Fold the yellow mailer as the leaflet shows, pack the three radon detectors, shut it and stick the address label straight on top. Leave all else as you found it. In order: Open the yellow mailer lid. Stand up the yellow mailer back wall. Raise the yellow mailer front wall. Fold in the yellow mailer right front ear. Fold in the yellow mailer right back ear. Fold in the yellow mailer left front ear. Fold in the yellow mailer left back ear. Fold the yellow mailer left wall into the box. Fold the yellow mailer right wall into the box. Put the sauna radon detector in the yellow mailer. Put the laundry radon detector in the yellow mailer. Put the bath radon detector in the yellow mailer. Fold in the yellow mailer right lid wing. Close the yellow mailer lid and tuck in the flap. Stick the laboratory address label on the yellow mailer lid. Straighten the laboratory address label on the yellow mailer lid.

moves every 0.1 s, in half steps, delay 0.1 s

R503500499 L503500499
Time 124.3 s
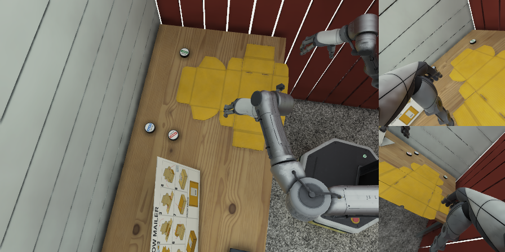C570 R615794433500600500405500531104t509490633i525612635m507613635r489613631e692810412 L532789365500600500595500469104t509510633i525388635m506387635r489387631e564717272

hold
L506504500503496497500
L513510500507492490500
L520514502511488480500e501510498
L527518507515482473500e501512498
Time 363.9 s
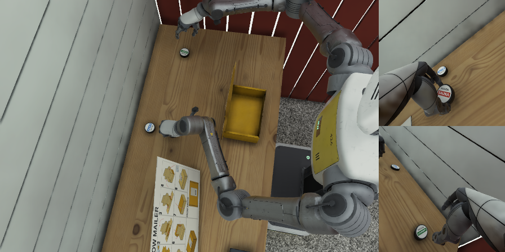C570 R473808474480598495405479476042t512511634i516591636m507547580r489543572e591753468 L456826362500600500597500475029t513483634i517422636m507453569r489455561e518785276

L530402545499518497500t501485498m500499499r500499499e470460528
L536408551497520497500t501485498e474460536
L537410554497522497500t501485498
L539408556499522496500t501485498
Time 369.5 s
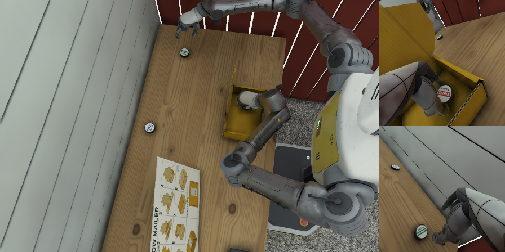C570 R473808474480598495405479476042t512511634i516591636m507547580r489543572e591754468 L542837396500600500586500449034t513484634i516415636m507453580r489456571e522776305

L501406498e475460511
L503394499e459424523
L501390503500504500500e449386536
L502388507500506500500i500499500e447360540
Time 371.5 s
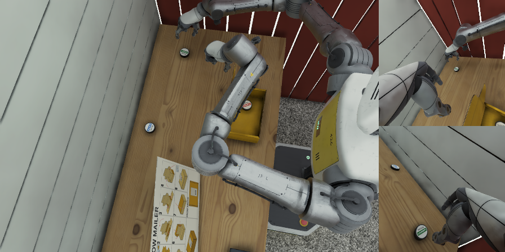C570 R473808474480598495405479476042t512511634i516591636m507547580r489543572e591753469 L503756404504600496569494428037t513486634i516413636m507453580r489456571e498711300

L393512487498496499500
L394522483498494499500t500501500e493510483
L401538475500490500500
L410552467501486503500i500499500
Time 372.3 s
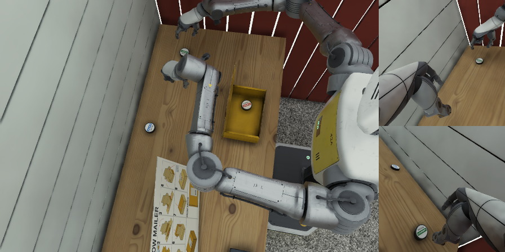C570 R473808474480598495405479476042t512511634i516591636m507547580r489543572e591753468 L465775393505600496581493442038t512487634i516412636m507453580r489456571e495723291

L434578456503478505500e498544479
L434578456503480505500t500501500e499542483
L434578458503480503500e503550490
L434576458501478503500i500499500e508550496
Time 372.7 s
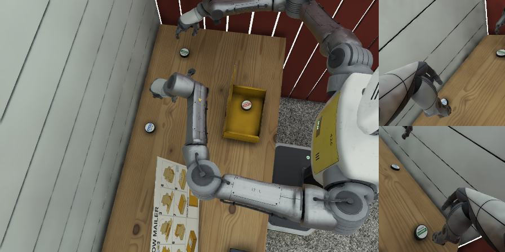C570 R473808474480598495405479476042t512511634i516591636m507547580r489543572e592753469 L450791384504600498589496455039t512488634i516411636m507453580r489456571e495732287

L434576456501478504500e509546499
R501504498501500498500 L434576456503480505500t500501500
R487522494504494487500t500502500i500497500r500500499 L434576458503480505500
R474544490508488475500t500506500i500493500m500500497r500500497 L436578458503478505500i500499500
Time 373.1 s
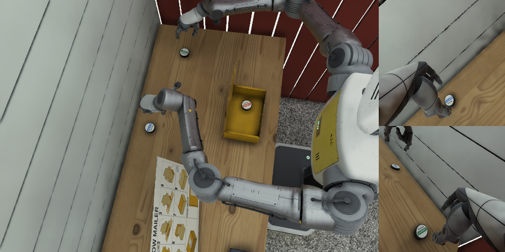C570 R472810474483599496405483475042t512511634i516590636m507547580r489543571e589754468 L436807376502600499595498469040t512488634i516410636m507453580r489456571e497742287

R468564488509488473500t500499500i500500499m500500501r501500500 L442586465501482503500
R474576490507490477500t500498500i500503500m500500501r500500501 L455588471501486503500
R487574494505494485500 L476578484501492504500
R497558497i500502500 L494564494e527534534
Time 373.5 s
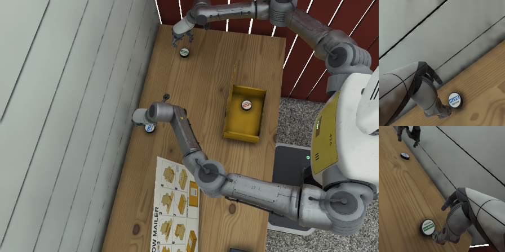C570 R467825473500600499406500467042t512511634i516590636m507547580r489543571e573758460 L426825370501600500598499479041t512488634i516410636m507453580r489456571e502752294

R503534499 L503536499
L504512499
hold
hold
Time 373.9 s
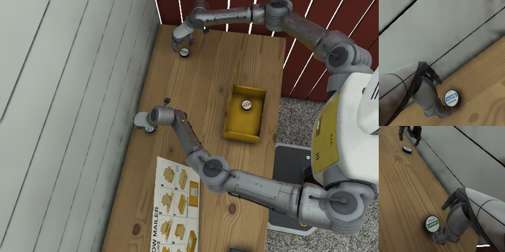C570 R467830473500600500406500467042t512511634i516591635m507547580r489543571e571760459 L426830370500600500598500479041t512489634i516410636m507453580r489456571e504755296

R503522499t500499500i500499500 L503522499t500501500
R503546499t501502500i500497500 L504546501t500498500i500503500
R501554498 L504554501
R501544498 L503544499
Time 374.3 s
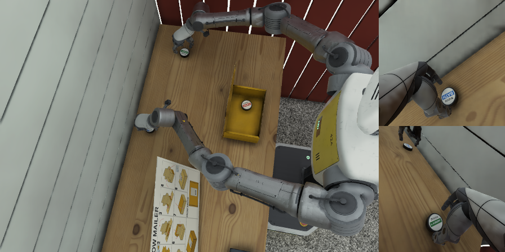C570 R467837473500600500406500467040t512512634i516588635m507547580r489543571e569763456 L426837370500600500598500479039t512487634i516412636m507453580r489456571e509759302

R503524497t500502500 L503524497t499502500i500500499
Rt500502500i500495500 L503508497t500497499i501505499m500500499r500500499
Rt500498500i500499500 Lt500501500i500500499m500500501r499500500
R501498498t500501500i500499500 Lt500498500i500501500m500500501r500500501
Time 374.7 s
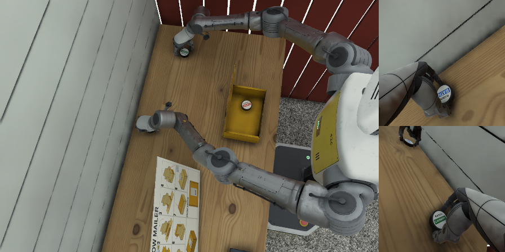C570 R467841473500600500406500467037t512513634i516585635m507547580r489543571e568765454 L426841370500600500598500479036t513486634i517415635m507453580r489456571e511761305

Rt501505500i500497500 Lt501496500i500503500r500500501
Rt502509500i500493500 Lt501492500i500507500
Rt502509500i500490500 Lt502491500i500510500
Rt501504500i500499500 Lt501495500i500500501
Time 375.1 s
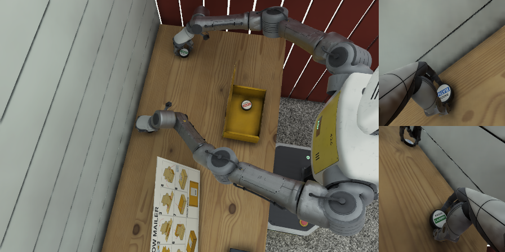C570 R467841473500600500406500467030t513519634i516582636m507547580r489543571e568765454 L426841370500600500598500479030t513482634i516419635m507453581r489457572e511761305

Rt500502499i501495499m500500499r500500499 Lt500498500i501504500m500500499r500500499
Rt500508498i501490498m500500497r500500497 Lt500493498i501510498m500500496r500500497
Rt500512498i501485497m500500496 Lt500489498i501515497
Rt500513498i501487498r500500497 Lt500488498i501513498m500500497r500500497
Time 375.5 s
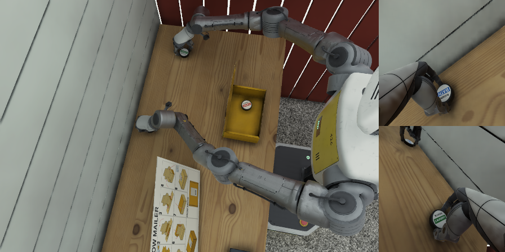C570 R467841473500600500406500467029t513518634i516580635m507547577r489544569e568765454 L426841370500600500598500479029t513482634i516420635m507453577r489456569e511761305

Rt501515498i502486498m500500497r500500497 Lt501485498i502514498m500500497r500500497
Rt501515498m500500497r500500497 Lt501484498m500500497r500500497
Rt501515498i501486498m500500497r500501497 Lt501484498m500500497r500500497
Rt501514498m500500497r500501497 Lt501485498i501514497m500500497r500499497
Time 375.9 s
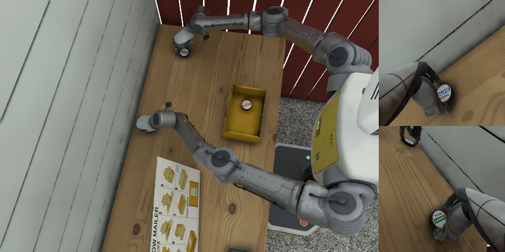C570 R467841473500600500406500467029t513519634i517580635m507547573r489544565e568765454 L426841370500600500598500479028t513481634i517420636m507453574r489456566e511761305

Rt501514498m500500497r500501497 Lt501485498m500500497r500499497
Rt501514498m500500497r500501497 Lt501485498m500500497r500499497
Rt501514498m500500497 Lt501485497m500500497r500499497
Rt501515498m500501497r500501498 L505498497t501485497m500499497
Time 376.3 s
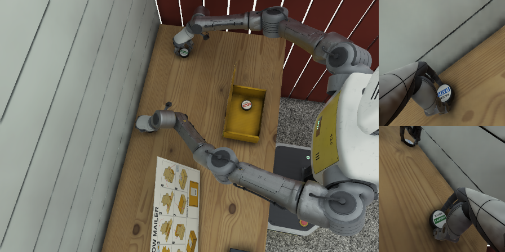C570 R467841473500600500406500467029t513519634i516580635m507547570r489545561e568765454 L426841370500600500598500479029t513481634i517420635m507453570r489455562e511761305

Rt501515498r500501499 Lt501485497r500499499
Rt501514498 Lt501485498r500499499
Rt501514498 Lt501485498
Rt501514498 Lt501485498
R503482499t501514498 L501482496t501485498
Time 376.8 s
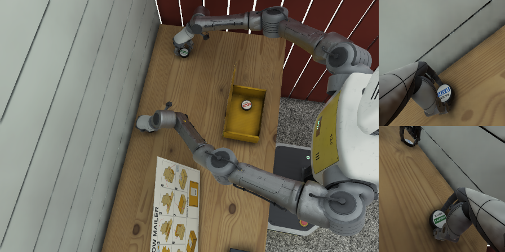C570 R467841473500600500406500467029t513519634i516580636m507548568r489546560e568765454 L426841370500600500598500479029t513481634i517420635m507452568r489454560e511761305

R503454499t501514498 L501452496t501485498
R508428494499502502500t501514498 L506422496t501485497e452456440
R519416487499508504500t501514498 L513406494t501485497e452444434
R537420482500518506500t501514498 L522400490502504501500t501485497
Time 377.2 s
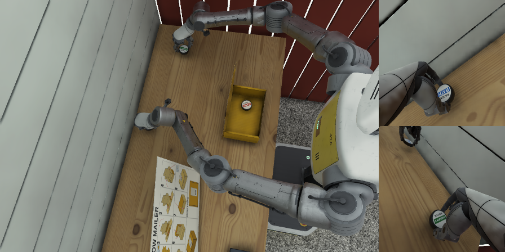C570 R468828472499600500405499470029t513519634i516580636m507548568r489546560e575760460 L427827370499600500598501479029t513481634i517420635m507452568r489454560e502753293

R554434475499526510500t501514498 L531402487501508503500t501485498
R561446467496528511500t501514498 L542408482501510503500t501485498
R562452465496530511500t501514498 L546410481503510503500t501485498e473452428
R556460470497528510500t501514498 L548410480503510505500t501485498
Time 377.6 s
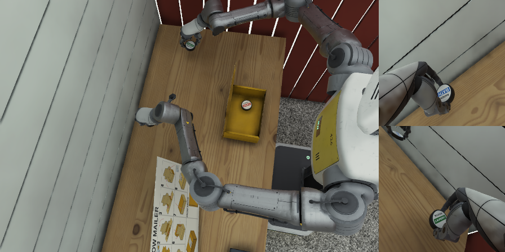C570 R480816467492600500401492489029t513519634i516580636m507548568r489546560e596757468 L435808367496600502596504473029t513481634i517420635m507452568r489454560e495744277

R546468475497522510500t500514498 L548412480501510504500t501485498
R531478483498514506500t500514498 L548412480501512504500t501485498
R515490492t500514498 L548412480501512503500t501485498
R505498497500502500500t500514498 L548412480503512503500t501485498e491452455
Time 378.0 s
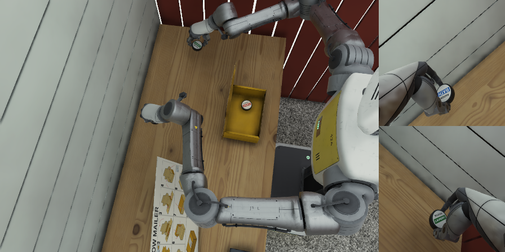C570 R486811463488599500401488500029t513519634i516580636m507548568r489546560e605757469 L444789363492600503594509466029t513481634i517420635m507452568r489454560e493735265

R501500498t500514498 L548412482503510505500t501485497e493444456
Rt500514498e497496501 L548416482501510504500t501485497
Rt500514498 L543426482499510502500t501485498
Rt500514498 L534438486501508503500t501485498
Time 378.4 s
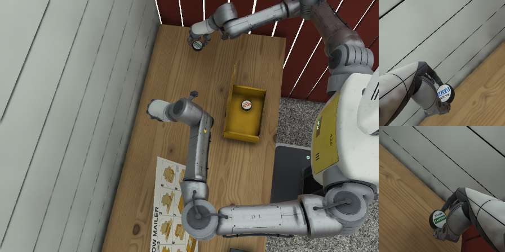C570 R486811463487599500401487500029t513519634i516580636m507548568r489546560e605757469 L453772360488599505591513460029t513481634i517420635m507452568r489454560e492725257

Rt500514498 L526458490t501485498
Rt500514498 L517474493500504500500t501485498
Rt500514498 Lt501485498
Rt500514498 Lt501485498
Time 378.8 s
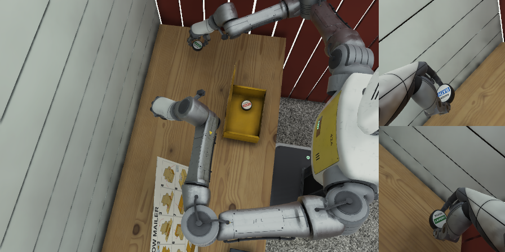C570 R486811463488599500401488500029t513519634i516580636m507548568r489546560e605757469 L457766359487599506589514457029t513481634i517420635m507452568r489454560e492722255

Rt500514498 L501500498t501485498
Rt500514498 Lt501485497
Rt500514498 Lt501485497
Rt500514498 Lt501485498 B499500500
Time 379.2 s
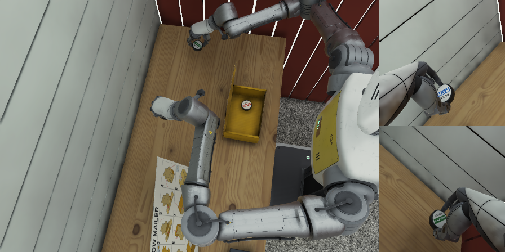C570 R486811463488599500401488500029t513519634i516580636m507548568r489546560e605757469 L457766359488599506589514457029t513481634i517420635m507452568r489454560e492721255

Rt500514498 Lt501485498 B493501500
Rt500514498 Lt501485498 B481502500
Rt500514498 L506496496t501485498 B467504500
Rt500514498 Lt501485498 B454505500
